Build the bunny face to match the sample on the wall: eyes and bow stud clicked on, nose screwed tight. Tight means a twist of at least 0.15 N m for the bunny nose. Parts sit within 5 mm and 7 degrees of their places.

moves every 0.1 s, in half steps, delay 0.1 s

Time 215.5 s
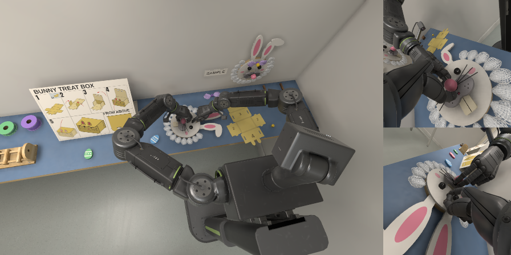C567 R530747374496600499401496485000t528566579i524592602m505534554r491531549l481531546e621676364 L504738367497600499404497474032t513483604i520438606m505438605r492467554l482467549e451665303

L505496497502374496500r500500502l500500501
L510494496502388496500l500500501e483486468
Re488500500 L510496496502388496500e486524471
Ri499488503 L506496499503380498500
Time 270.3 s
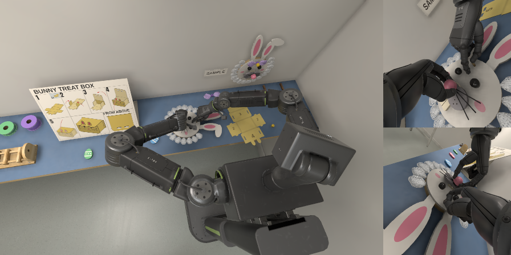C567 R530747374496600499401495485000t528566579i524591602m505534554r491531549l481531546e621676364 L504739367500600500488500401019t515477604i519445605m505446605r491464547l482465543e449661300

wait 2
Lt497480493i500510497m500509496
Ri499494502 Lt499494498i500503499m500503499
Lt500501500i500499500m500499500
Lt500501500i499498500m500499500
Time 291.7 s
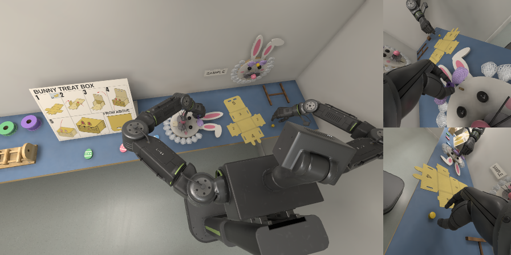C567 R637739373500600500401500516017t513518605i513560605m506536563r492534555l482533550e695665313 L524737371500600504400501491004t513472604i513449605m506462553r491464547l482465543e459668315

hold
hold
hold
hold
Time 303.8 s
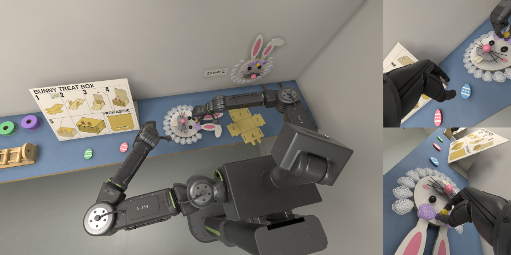C567 R523740369501600500401501513004t513528604i513552605m506537553r492535547l482535543e618675365 L469715338500600500521500402013t513479604i513443605m506463562r491467555l482467550e446667244

hold
hold
hold
hold
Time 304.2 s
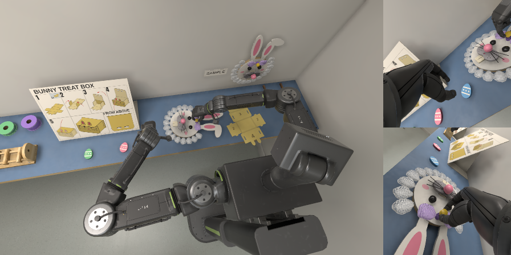C567 R523740369501600500401501513004t514528604i513552606m506537553r491536547l482535542e618675365 L469715337500600500521500402013t513479604i513443605m506463562r491467555l482467550e446667244

R503498498 L504498500
R506498499 L507498500
hold
hold
L503498498
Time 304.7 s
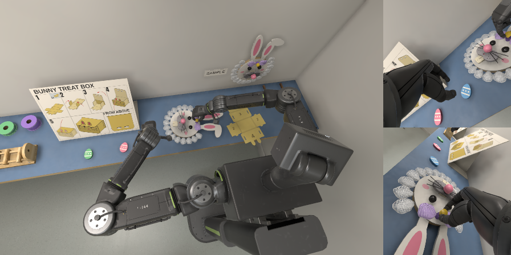C567 R523740369501600500401501513004t514528604i513552606m506537553r491536547l482535542e618675365 L469715338500600500521500402013t513479604i513443605m506463562r491467555l482467550e445667245

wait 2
R502500499
R502504499501498502500t499510497i502489496
R502506499
R502508499
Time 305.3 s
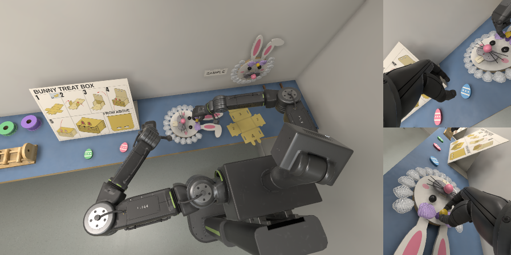C567 R523740370500600500401500512004t514528604i513551605m506537553r491536547l482535542e618675365 L469715338500600500521500402013t513479604i513443605m506463562r491467555l482467550e445667245

R504508500
R503508498
R503508498
R502510499
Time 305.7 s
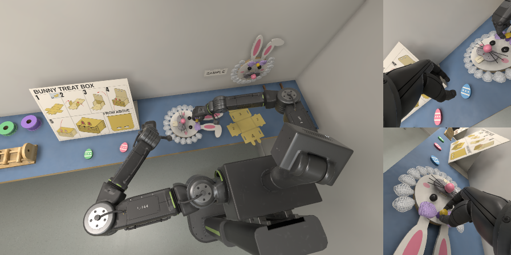C567 R523741370500600500401500512004t513528604i513551605m506537553r491536547l482535542e618676364 L469715338500600500521500402013t513479604i513443605m506463562r491467555l482467550e445667245

R502508499
hold
hold
hold
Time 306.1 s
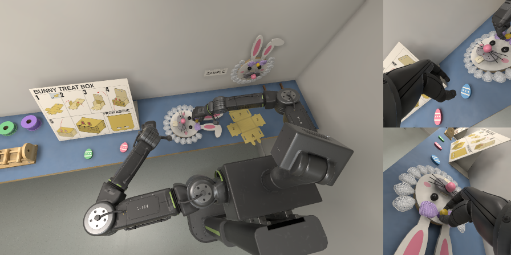C567 R523742370500600500401500512004t513527604i513551605m506537553r491536547l482535542e618677364 L469715338500600500521500402013t513479604i513443605m506463562r491467555l482467550e445667245

Rt501509498i501492498
Rt500503499i500497499
Rt500499500i500501500
Rt500499500i500501500
Rt500498500i500502500
Rt500498500i500502500
Rt500496500i500504500
Rt500496500m500500501r500500501l500500501
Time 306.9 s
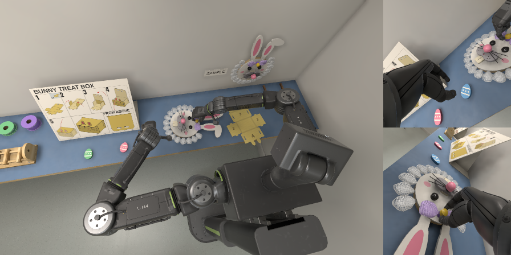C567 R523743370500600500401500512009t513524605i513554605m506537553r491536547l482535542e618677364 L469715338500600500521500402013t513479604i513443605m506463562r491467555l482467550e445667245

R503492498m500499505r500499503l500499503
R503486498m500500505l501497503
R503476498m500500505r500498505l500499503
R502468496m499500505r500500503l501498503
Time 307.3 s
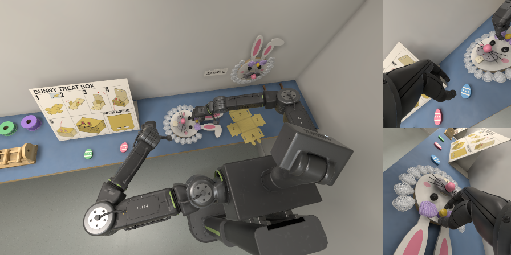C567 R523741370500600500401500512013t513521605i513557605m506537558r491535550l482533545e618676364 L469715338500600500521500402013t513479604i513443605m506463562r491467555l482467550e445667245

R501456497r500500503
R501450497r500501503l501499502
R502460499m500500502r500500502
Rm500500501l500500501
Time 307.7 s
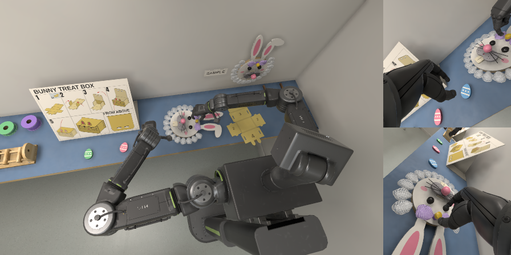C567 R523735370500600500401500512013t513521605i513557605m505536562r491535554l482532548e619673365 L469715338500600500521500402013t513479604i513443605m506463562r491467555l482467550e445667245

Rr500499501l500500501
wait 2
Rr500500501l500501501
R506494499t500497500i500503500
R521476499500504500500t500492500i500508500
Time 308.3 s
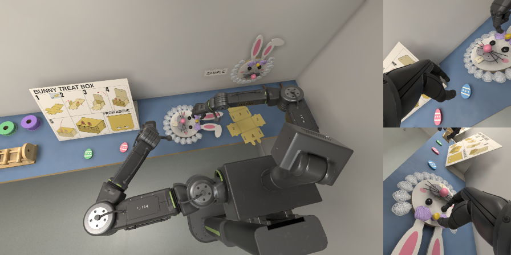C567 R523734370500600500401500512013t513521605i513557605m505536562r491534555l482532550e619672365 L469715338500600500521500402013t513479604i513443605m506463562r491467555l482467550e445667245

R543456497500510500500t500487500i500513500
R581450497500520500500e579464498
R613456496498530501500e610464491
R636464495500534500500
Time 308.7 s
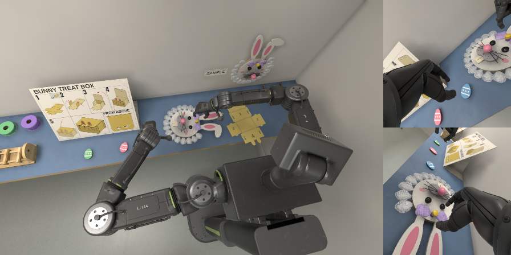C567 R528729370500600500401500516030t513510605i513569605m505536562r491534556l482533550e625669365 L469715338500600500521500402013t513479604i513443605m506463562r491467555l482467550e445667245

R647468494498538501500
R651470493500538500500
R651470493499538498500
R653472492499538498500
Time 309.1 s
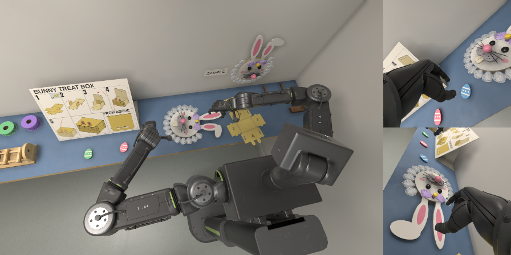C567 R552723370499600501407499537033t513508605i513571605m505536562r491534556l482533550e651665360 L469715338500600500521500402013t513479604i513443605m506463562r491467555l482467550e445667245

R651472493497538499500e633484422
R651472493497540499500e627482409
R648472492499538498500
R633474495499534498500
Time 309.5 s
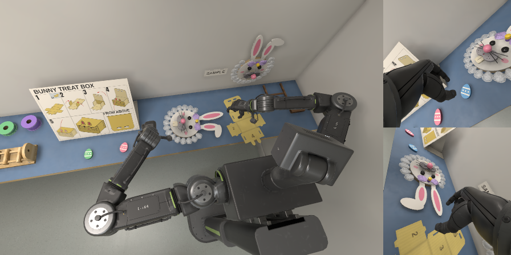C567 R576719370499600500417499555033t513508605i513571605m505536562r491534556l482533550e672663347 L469715338500600500521500402013t513479604i513443605m506463562r491467555l482467550e445667245

R612480494499528498500
R577486495499520498500
R543492497
hold
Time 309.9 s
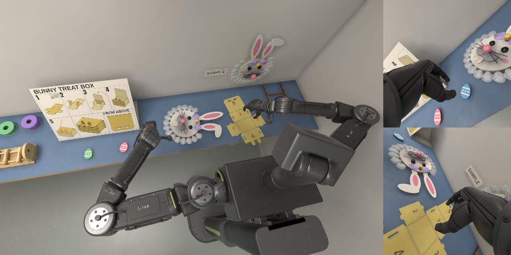C567 R591716370499600500425499566033t513508605i513571605m505536562r491534556l482533550e682663337 L470715338500600500521500402013t513479604i513443605m506463562r491467555l482467550e445667245

hold
hold
hold
hold
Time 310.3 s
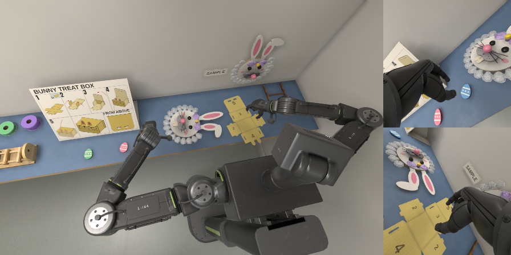C567 R593715370499600500427500568033t513508605i513571605m505536562r491534556l482533550e683662335 L470715338500600500521500402013t513479604i513443605m506463562r491467555l482467550e445667245

hold
hold
hold
hold
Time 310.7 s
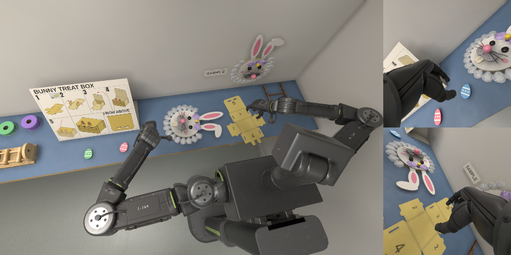C567 R593715370500600500427500568033t513508605i513571605m505536562r491534556l482533550e683662335 L470715338500600500521500402013t513479604i513443605m506463562r491467555l482467550e445667245

hold
hold
hold
hold
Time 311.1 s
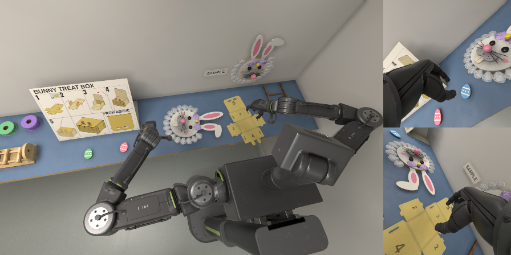C567 R593715370500600500427500568033t513508605i513571605m505536562r491534556l482533550e683662335 L470715338500600500521500402013t513479604i513443605m506463562r491467555l482467550e445667245

done
